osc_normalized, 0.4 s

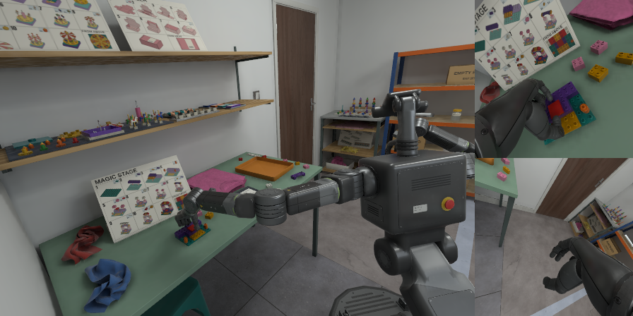R 449 -300 134, 0 0 -100, 100 0 0, 44, tips 15 17 125, 24 76 125, 6 76 125, -10 40 66, -21 39 60. L 254 828 34, 5 -4 -100, -77 -64 -1, 22, tips 17 -21 107, 17 -72 108, 7 -44 63, -10 -42 57, -22 -41 51. Base. Camera -618 689 648, 94 -10 -34, -14 -99 -9

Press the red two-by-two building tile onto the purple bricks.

[0.000, 0.000, 0.000, 0.000, 0.000, 0.000, 0.09, 0.000, 0.000, 0.000, 0.000, 0.000, 0.000, 0.000, 0.000, 0.000, 0.000, 0.000, 0.000, 0.000, 0.000, 0.000, 0.001, 0.001, 0.014, 0.000, 0.000, 0.000, 0.42, -0.001, 0.009, 0.000, 0.000, -0.009, 0.000, 0.000, 0.002, 0.045, 0.000, 0.002, 0.023, 0.005, 0.007, 0.042, 0.000, 0.000, 0.000]
